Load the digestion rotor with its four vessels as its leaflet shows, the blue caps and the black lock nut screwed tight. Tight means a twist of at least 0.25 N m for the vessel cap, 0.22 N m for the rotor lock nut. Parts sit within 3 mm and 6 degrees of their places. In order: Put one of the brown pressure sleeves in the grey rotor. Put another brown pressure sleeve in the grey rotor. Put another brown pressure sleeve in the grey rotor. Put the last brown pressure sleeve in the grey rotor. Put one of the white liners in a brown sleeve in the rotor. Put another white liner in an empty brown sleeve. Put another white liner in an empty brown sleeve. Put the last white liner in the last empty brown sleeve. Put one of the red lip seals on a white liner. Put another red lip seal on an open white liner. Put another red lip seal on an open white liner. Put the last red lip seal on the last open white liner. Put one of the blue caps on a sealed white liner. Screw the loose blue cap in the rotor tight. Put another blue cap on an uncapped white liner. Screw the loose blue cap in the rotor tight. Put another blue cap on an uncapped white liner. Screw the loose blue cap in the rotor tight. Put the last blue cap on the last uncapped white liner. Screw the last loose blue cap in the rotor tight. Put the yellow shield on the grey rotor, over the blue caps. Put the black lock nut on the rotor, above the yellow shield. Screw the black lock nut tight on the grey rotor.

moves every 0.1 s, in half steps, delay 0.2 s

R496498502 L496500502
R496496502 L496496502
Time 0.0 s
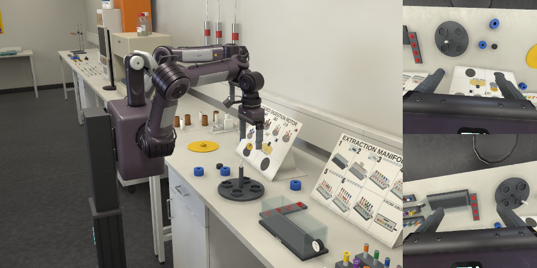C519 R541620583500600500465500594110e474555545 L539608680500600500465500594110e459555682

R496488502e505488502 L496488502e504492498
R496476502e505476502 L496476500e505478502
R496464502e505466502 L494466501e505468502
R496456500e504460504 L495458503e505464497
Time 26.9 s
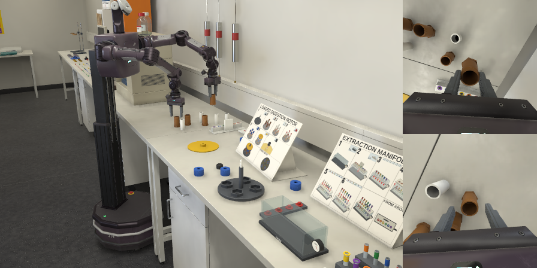C519 R455685894500600500410500543063e424575839 L517654913500600500578500563036e465560961

hold
R496498497500500500500
R495498498500500500460
R497498499500500500460
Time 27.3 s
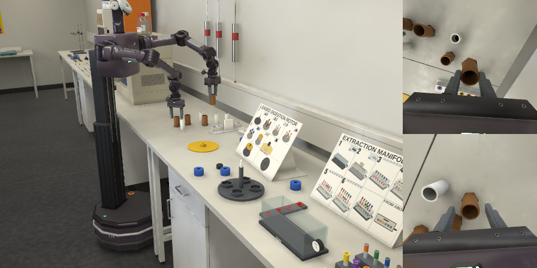C519 R455687893500600500410500543063e424577839 L517654913500600500578500563036e465560961

R497498499500500500460
hold
hold
R497498499500500500460
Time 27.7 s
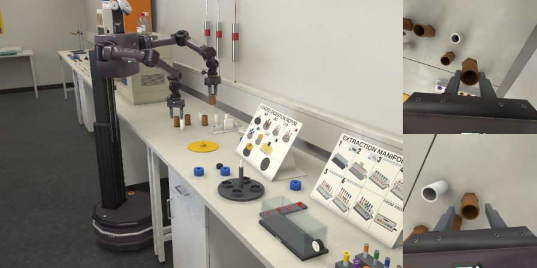C519 R455686893500600500410500543051e424577839 L517654913500600500578500563036e465560961

R497498499500500500463
hold
R497496499
R497480499e500482500
R496458497
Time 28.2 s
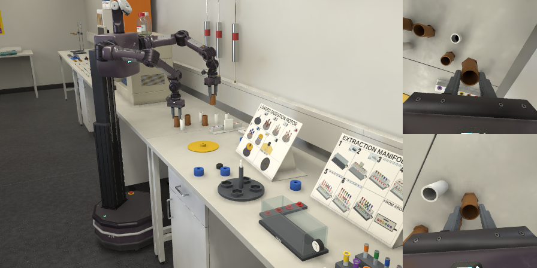C519 R455686894500600500410500543037e424577840 L517654913500600500578500563036e465560961

R499436494
R501422488
R513418473
R521424453
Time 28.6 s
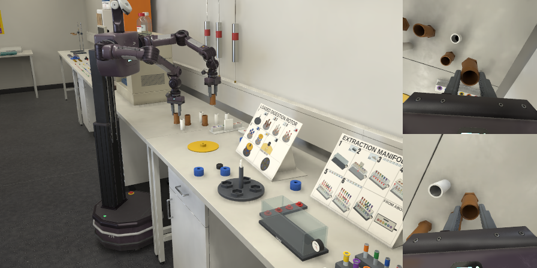C519 R456674892500600500410500543037e423568836 L517654913500600500578500563036e465559961

R528436436
R532450426e482460464
R527460426
R522466433
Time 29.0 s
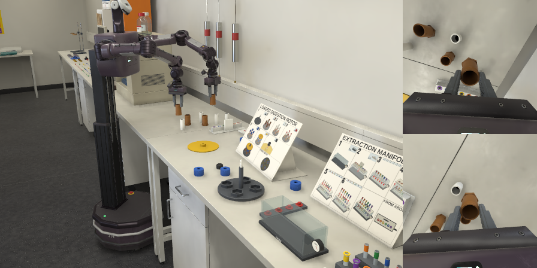C519 R461661882500600500410500543037e420559827 L517654913500600500578500563036e465560961

R515474450
R510482466
R503490483
R499496494
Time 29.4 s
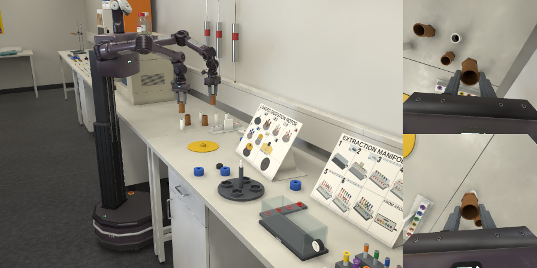C519 R466655869500600500410500543037e416555822 L517654912500600500578500563036e465560961

hold
hold
hold
B499493501
B496480503
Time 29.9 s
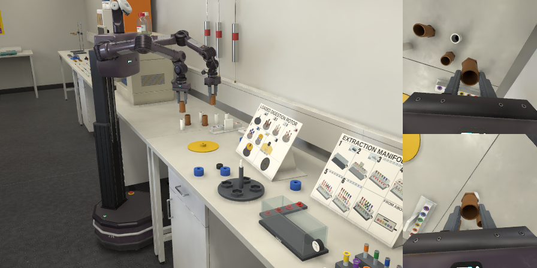C519 R467654868500600500410500543037e416555822 L517654913500600500578500563036e465560961

B493466505
B491456506
B490449507
B490445508
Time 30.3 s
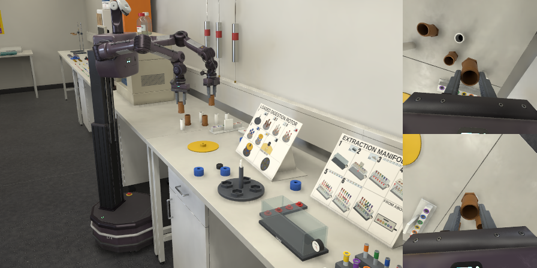C519 R463654861499600499409500542037e410554810 L512655907499600500577501564036e458560951

B490446508
B491452507
B492461506
B494473505
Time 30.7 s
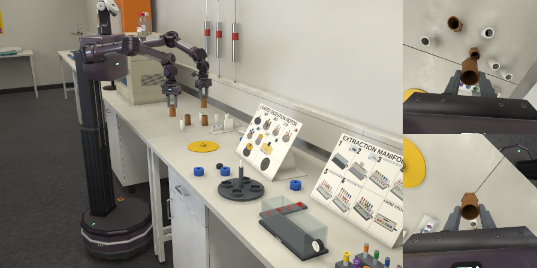C519 R450654841500600500408500540037e401555792 L499654887500600501576500565036e445560933

B497486502
B500493501
B504487502
B507473504
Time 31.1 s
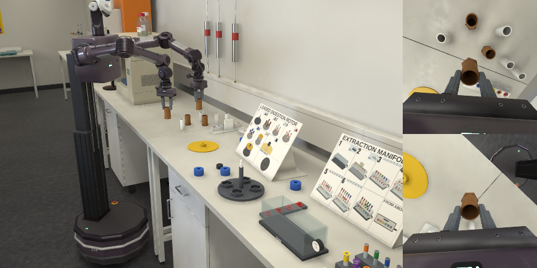C519 R445654833500600500408500539037e398555786 L493654880500600500575500566036e440560927

B510460506
B512451507
B513446507
B513445507
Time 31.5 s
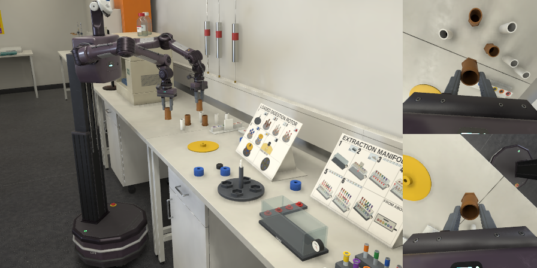C519 R446654824500600499407500537037e398555770 L494655872499600499574501567036e438560912

B512449508
B510457507
B507468506
B505481503
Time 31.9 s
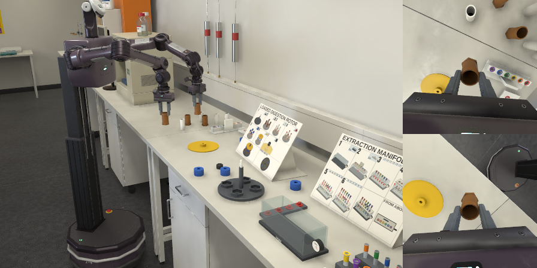C519 R445654800500600501406500535037e398555749 L491654848500600501573500569036e435560892

B503492501
B505491501
B512481504
B521468506
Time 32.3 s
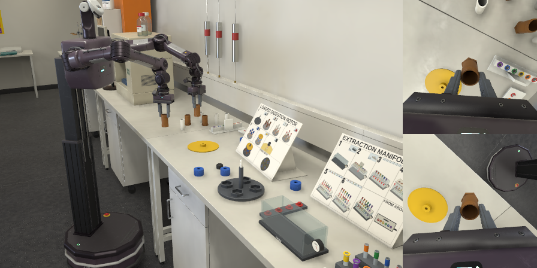C519 R445654794500600500406500534037e399555743 L491654843500600500572500569036e435560887

B528458507
B531452507
B532451507
B530454507
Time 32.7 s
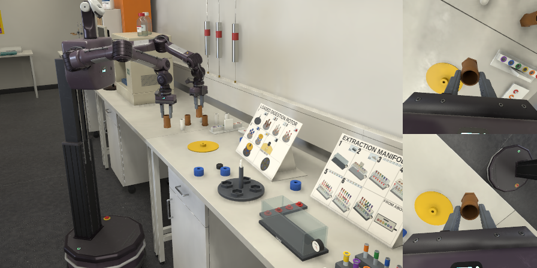C519 R453654776500600500405500532037e407555725 L497654827500600500571500571036e441560868

B526460508
B520469506
B512481504
B505492501
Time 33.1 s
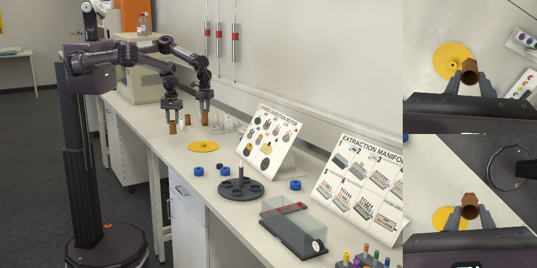C519 R460654759500600501405500530037e416554707 L504654810500600501569500572036e446560852

B506493501
B513483503
B522471506
B530461507
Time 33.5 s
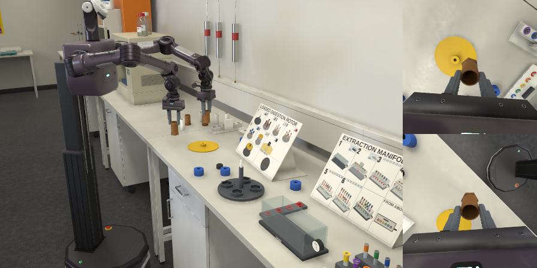C519 R461653756500600500405500530037e419554701 L505654808500600500569500573036e448560847

B535455507
B536453508
B534455508
B529461507
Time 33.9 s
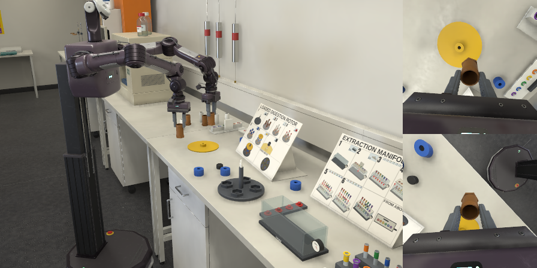C519 R473654737500600500404499528037e431555681 L515655789499600500567500574036e457560826

B522470506
B514481504
B507492502
B505493501
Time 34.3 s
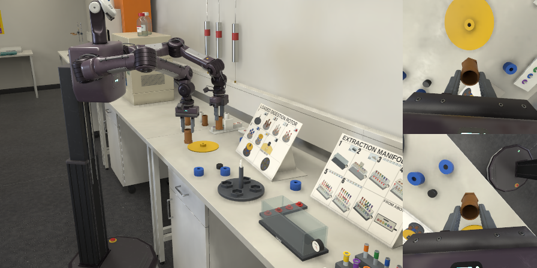C519 R481654722500600500403500526037e440554668 L522654775500600500566500575036e463560815

B511484503
B520471505
B528461506
B533455507
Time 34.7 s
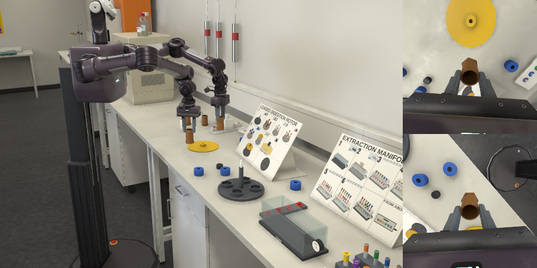C519 R484653718500600499403501525037e444555661 L525654772500600499565501576036e466560807

B534452508
B532454508
B529460507
B523469506
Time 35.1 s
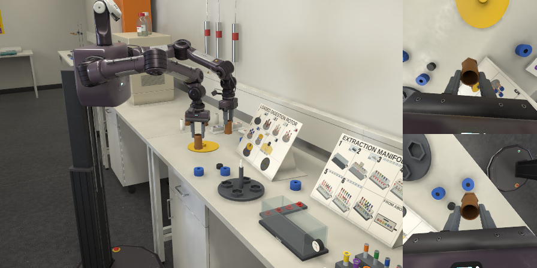C519 R496655696499600501403499523037e457555640 L536655750499600501563500577036e475560786

B515479504
B506491502
B504493501
B510484502
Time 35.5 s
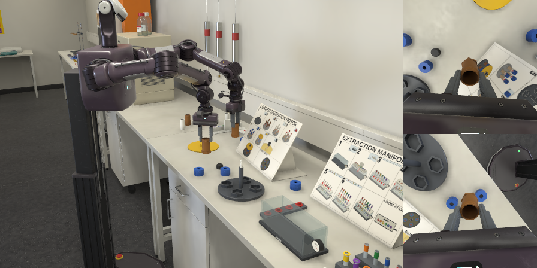C519 R503654686500600500402500521037e463554630 L542654741500600500562500578036e480560778

B518471505
B525461507
B530454507
B532450507
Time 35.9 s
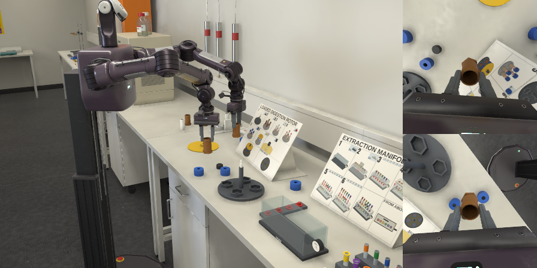C519 R506653681500600499402500520037e470555619 L544654736500600499561501579036e485560766

B531451508
B527457508
B521466506
B515477504
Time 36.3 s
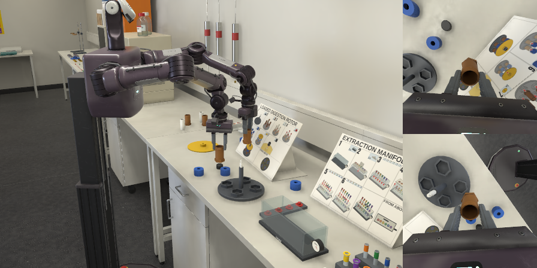C519 R519655657499600501402499518037e482555599 L556655713499600501559500580036e494560747

B508489502
hold
hold
hold
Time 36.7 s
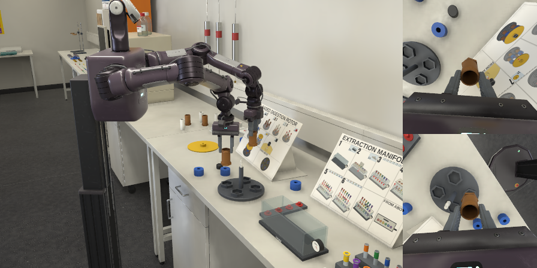C519 R523654650500600500401500517037e487554593 L560654706500600500559500581036e496560741

hold
hold
R507510483500506500500
R513522473500514500500
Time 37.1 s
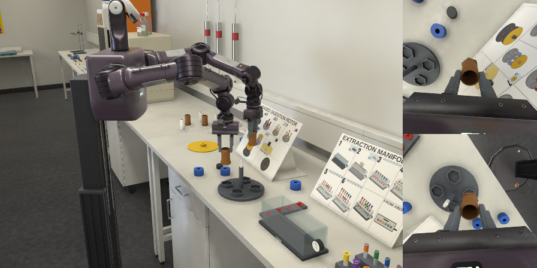C519 R523654651500600500401500517037e486555593 L559654708500600500558500581036e496560741

R519534466500520500500
R524542459500524500500
R529548452501528497500 L496496500
R529552447501530497500
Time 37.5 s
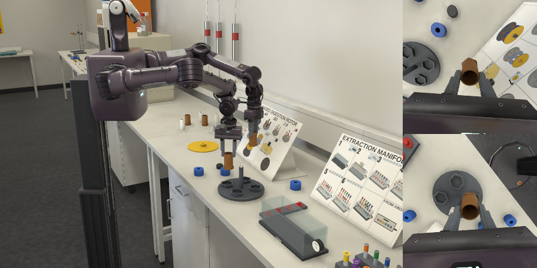C519 R528661644499600500405499531037e487560591 L559654707500600500559500581036e497560741

R523554457500528500500
R515552472500522500500
R504540487499514498500
R500526496499508498500
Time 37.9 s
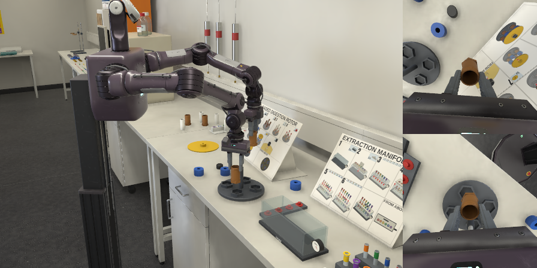C519 R533672636499600500412499548037e487568589 L559654707500600500559500581036e497560741

R497512499
hold
hold
hold
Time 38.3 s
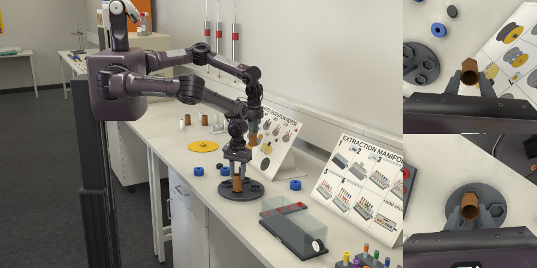C519 R534677635500600500415500553037e487571589 L559654707500600500559500581036e496560741

hold
R496500500
hold
R496502502
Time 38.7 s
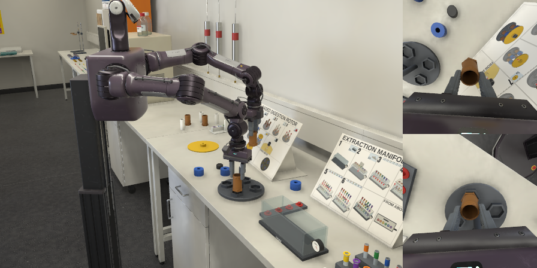C519 R534677635500600500415500553037e487571589 L559654707500600500559500581036e497560741

R496504500
R496506500
R497506499
R497508499
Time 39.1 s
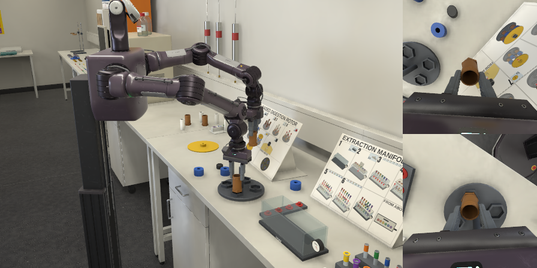C519 R534679635500600500415500553037e487572590 L559654707500600500559500581036e497560741

R496508497
R496508497e505502513
R497508499
R497506499
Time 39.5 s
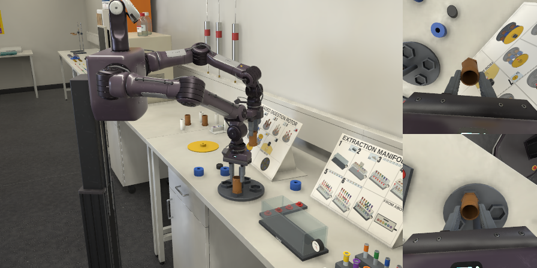C519 R534681635500600500415500553037e487572591 L559654707500600500559500581036e497560741

R497508499500498500515
hold
hold
R497498499
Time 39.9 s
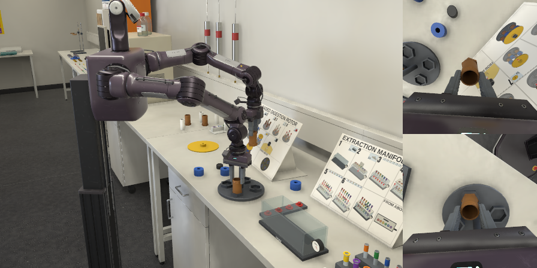C519 R534682635500600500414500552037e487573591 L559654707500600500559500581036e496560741

hold
hold
hold
hold
hold
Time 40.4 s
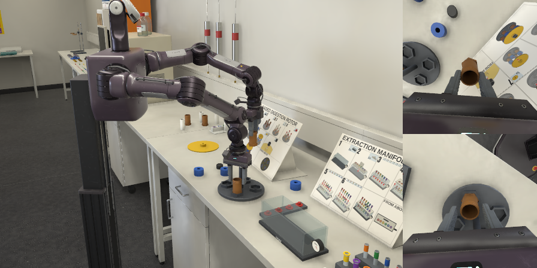C519 R534682635500600500414500552052e487573591 L559654707500600500559500581036e497560741

R496482497 L492504484500512500500
R498464496 L486510467500528500500
R504448485 L478518448500542500500
R511440468 L475522437500552500500
R522446446 L472528427500560500500
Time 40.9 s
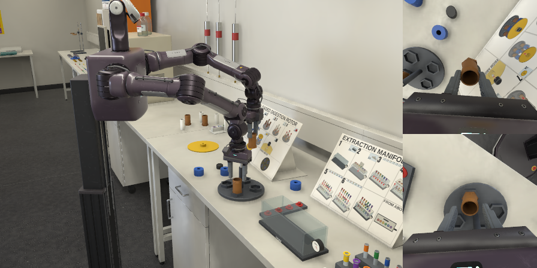C519 R535674633500600500414500552052e487569589 L557658699499600500576501565036e497560738

R535454427 L472530422499566498500
R539460418 L471532420499568498500
R538462420e496480493 L469530421500566500500e506506436
R537462423e497480499 L470530423500566500500e504506428
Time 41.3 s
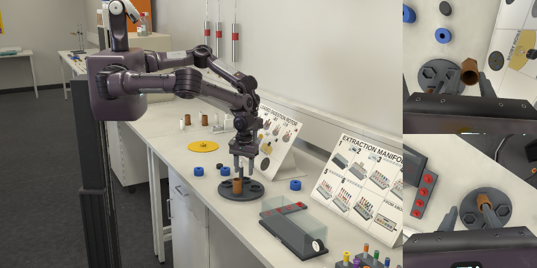C519 R543664617500600500415500552052e485563583 L551665682500600500598500520036e499562728

R537460423 L472530427499566498500e501518435
R534464429 L475536441499558498500e501534444
R528470441e507500514 L483540457500548500500e498538452
R521478458 L489538479500530500500e498540465
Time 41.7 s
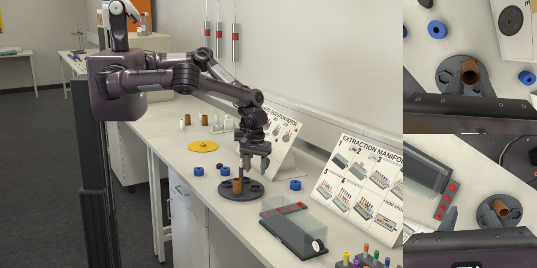C519 R551656601500600500414500552052e484558581 L546672667500600500596500474036e500565716

R512486471 L493530495e498538483
R507486487 L498510501499502498500e498520492
hold
hold
